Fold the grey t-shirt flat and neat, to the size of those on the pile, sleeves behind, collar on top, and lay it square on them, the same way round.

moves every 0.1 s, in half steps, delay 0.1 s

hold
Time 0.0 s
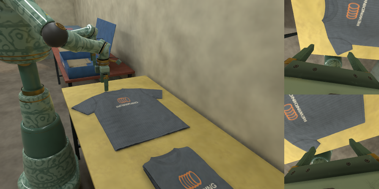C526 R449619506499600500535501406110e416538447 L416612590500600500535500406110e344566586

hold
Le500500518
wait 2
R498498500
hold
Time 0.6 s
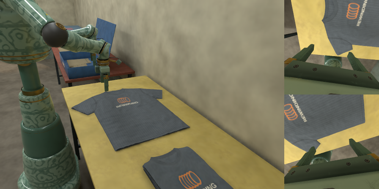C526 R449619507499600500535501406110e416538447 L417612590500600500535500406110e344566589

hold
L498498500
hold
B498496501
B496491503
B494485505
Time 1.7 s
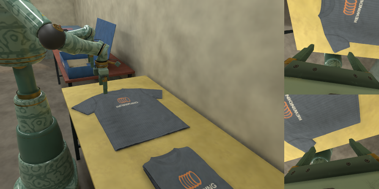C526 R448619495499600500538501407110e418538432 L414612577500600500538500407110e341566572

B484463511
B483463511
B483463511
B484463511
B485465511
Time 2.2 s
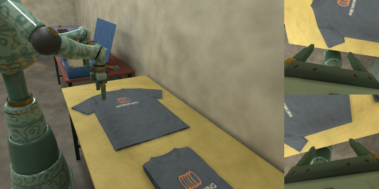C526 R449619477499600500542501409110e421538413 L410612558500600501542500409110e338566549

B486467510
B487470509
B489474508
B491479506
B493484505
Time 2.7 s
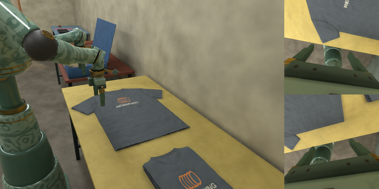C526 R450619463499600500545501411110e424538399 L408611542500600501545500411110e337566533

B495490503
B497495501
hold
hold
hold
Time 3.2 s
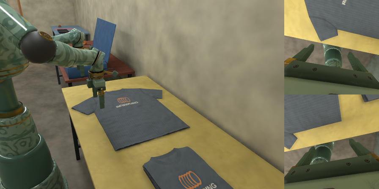C526 R450619460499600500545501411110e424538397 L408612539500600501545500411110e336566529

hold
hold
hold
hold
R500500500
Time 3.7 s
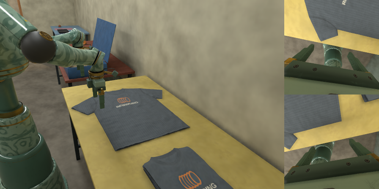C526 R450619460499600500545501411110e424538397 L408612539500600500545500411110e336566529

R500508500e498512500 L500508500e500510500
R498522500e496528500 L500522500e500522500
R498534500e496540500 L498534500e500534500
R500544500e496546502 L498544500e498540502
R500550500e496548504 L500550500e498542504
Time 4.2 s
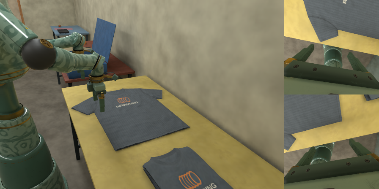C526 R450627460499600500545501411110e423547397 L408619539500600501546500411110e336572530

R500544500e496546502 L500546500e500540502
R500538500e498542500 L500540500e500540500
R498538500e500542500 L500538498e500540500
R498538500e500542498 L500538498e500542500
R500542500e498544500 L500540500e500542500
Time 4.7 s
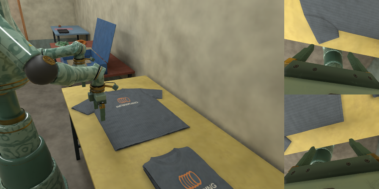C526 R450640460499600500545501411110e423559397 L408632539500600500545500411110e336584530

R500540498e498544500 L498540500e500542500
R500538500e500542500 L498538500e500542500
R500538500e500542498 L500538500e500542498
R500538500e500544500 L500540500e502542498
R500536500e500542498 L500536500e502542498
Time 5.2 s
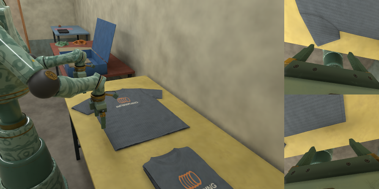C526 R450650460499600500545501411110e423571397 L408643539500600500545500411110e336595530

R498530500e502540496 L500528500e502542496
R498516500e500528496 L500516500e502528496
hold
hold
L498500500
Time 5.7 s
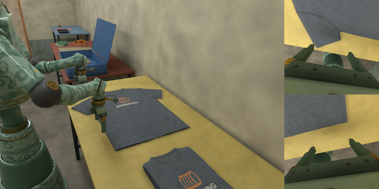C526 R450654460499600500545501411110e423577396 L408646539500600500545500411110e337601529

hold
hold
R508494500500500500497 L502496512500500500497
R516486500500500500492 L503490526498500500492
R524478501502500500500 L505484540
R532472501502500500492 L507478552498500498492
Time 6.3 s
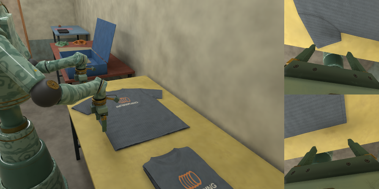C526 R452652460499600500545501411102e424575396 L409645543500600500545500411102e338600531

R542464501502500502500 L510472562498500498500
R548460501502500502492 L512470572498500500492
R548460501502500500500 L512468576498500498500
R548460501504500500493 L512468574498500498493
R548458501 L510468574498500498500
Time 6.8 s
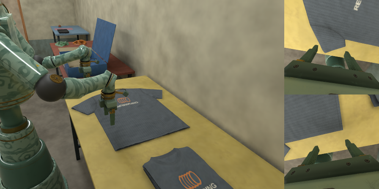C526 R464642460498600503546503411079e429570398 L412637561502600497545497411079e344596541

R546458501502500502492 L512468574496500498492
R548458501502500502500 L512468576
R548458501502500500492 L512468576498500500492
R548458501502500500500 L510468576498500498500
R546460501504500500495 L510468572498500498495
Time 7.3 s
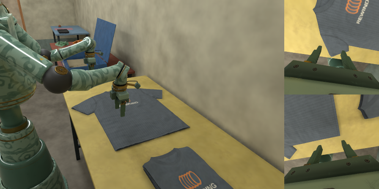C526 R478630460497600505546506411063e433564404 L415628582502600494545494411063e351588554

R542464501 L510472566
R536468501502500500497 L509476558498500498497
R528476499 L507480544
R518484500 L505486528
R508492498500500500500 L500492514
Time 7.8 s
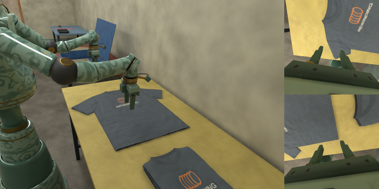C526 R488622461496600508546508411055e436560409 L418622598504600492545491411055e356578564

R502496498
hold
hold
hold
R500506500 L500506500
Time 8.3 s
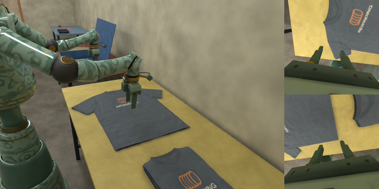C526 R489621461496600508546508412055e437560409 L418621599504600492545491411055e356578564

R500514500e500518502 L500516500e500514502
R498526500e500532500 L500526500e502530500
R498536500e502540498 L500534498e504540496
R500542500e502544500 L500542500e504542496
R500548500e500546502 L498550500e502544496
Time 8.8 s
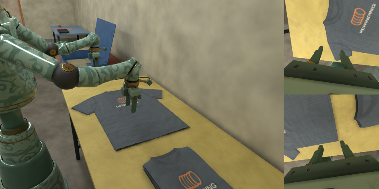C526 R489630461496600507546508411055e436568409 L418630599504600492545492411055e356586564

R498544500e502544500 L498544500e502544496
R498538500e502542498 L498538500e504542498
R500534498e504540498 L500534500e504542498
R500538500e504540498 L500536498e506542498
R500538500e504540498 L500536498e506542496
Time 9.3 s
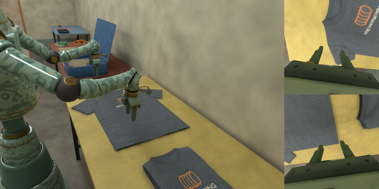C526 R489643461496600508546508412055e437580409 L418642599504600492545491411055e357598563

R498534500e504538496 L500536500e506542496
R498534498e504538496 L498536500e506542498
R500536498e504538498 L498534500e504542498
R500534500500500502500e504538498 L500534500e506542498
R500536502e506540498 L500538500e506544496
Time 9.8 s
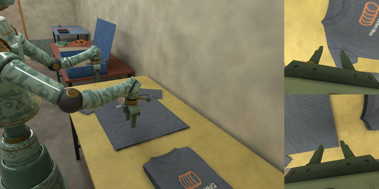C526 R489652461496600507546509411055e438591408 L418652599504600492545491411055e358610562

R500538500e504540494 L500538500e508544496
R498538500e504542492 L498538500e508544494
R498538500e504542494 L498536500e508546494
R498536498e506542492 L498536498e508546494
R500536500e506540492 L500538500e510546494
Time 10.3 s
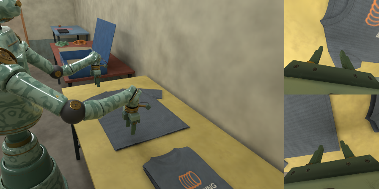C526 R489662461495600507546509411055e439602406 L418662599504600492545491411055e360623560

R500540500e506542494 L500540500e512546492
R500540500e506542492 L500538498e512546490
R500536500e506540490 L500536500e514546486
R498528500e508538490 L498530500e520544483
R498520500500500498500e508530488 L500520500e525536481
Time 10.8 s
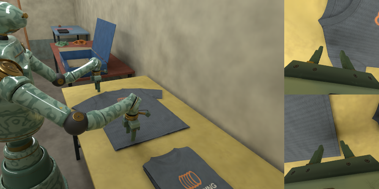C526 R489673461495600507546509411055e441613404 L418673599504600492545491411055e363636556

R500508500 L500510500e520516483
L498500498
L498498498
hold
hold
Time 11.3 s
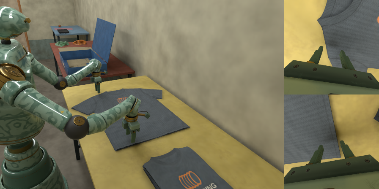C526 R489674461496600508546508411055e442615403 L418674599504600492545491411055e366638554

hold
Le510496490
Le527490473
Le537482463
Le539478461
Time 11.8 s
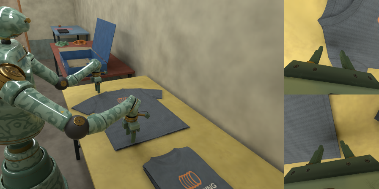C526 R489674461496600508546508411055e442615403 L418674599504600492545491411055e371636549

L500498500e539474465
Le537472469
Le535468471
Le535464473
Le533462477
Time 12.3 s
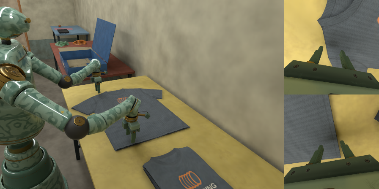C526 R489674461496600508546508411055e442615403 L418674599504600492545491411055e381627540

L498500500e531460481
Le530458483
Le524464487
hold
hold
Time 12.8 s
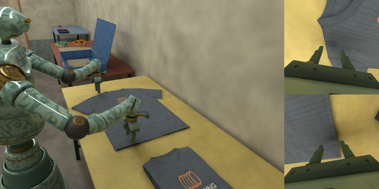C526 R489674461496600508546509411055e442615403 L418674599504600492545491411055e388618537

hold
R498504500 L498502500500498500500
R498508500 L498508498
R498512500 L498514498
R496516498 L496516500
R496520498 L496520500
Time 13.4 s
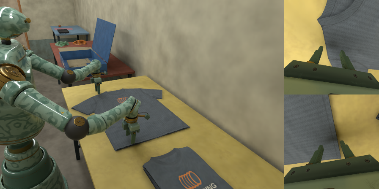C526 R489676461496600508546509411055e441616403 L418676599504600492546491412055e387620537

R496522498 L496522498
R496522498 L494522498
R496518498 L496520498
R496514500500502500500 L498514500
R498510500 L498508500
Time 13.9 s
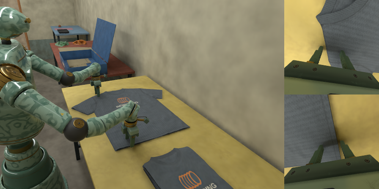C526 R488682460496600508545509411055e440619404 L417682598504600492546491412055e385622537

R498504500
L498504498
hold
hold
L498486502
L500470504
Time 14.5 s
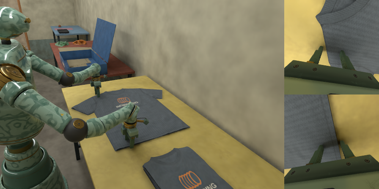C526 R488683460496600508545509411055e440619404 L417682599504600493546492411055e385622537

L502460506
L502460506
L502460506
L502462504
L500476502
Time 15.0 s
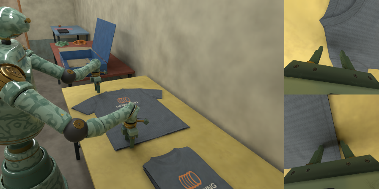C526 R488683460496600508545508411055e440619404 L418671600504600492546491412055e388617537

hold
hold
hold
L500498504
L500498510504500498500
L500498518506502498500
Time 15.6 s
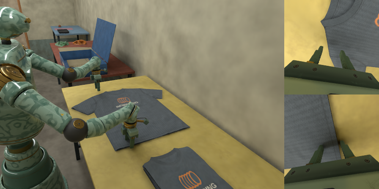C526 R488683460496600508545509411055e440619404 L418670601504600493546492411055e388616538

L501498526508504496500e488518514
L503498534512506494500e482526518
L503498538514510494500e479528519
L505498540516512494500e475532523
L507500542518514494500e469538525
